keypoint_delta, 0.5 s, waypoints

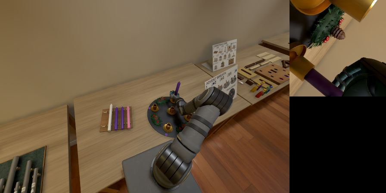R 252 646 618, 47 24 85, -88 3 48, 16, tips 13 25 104, 17 54 105, 3 54 104. Base. Head -22 48. Camera 767, 0 74 67, 100 0 0

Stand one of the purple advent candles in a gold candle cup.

R500499500508500496494500504t500494500i500505500m500505500
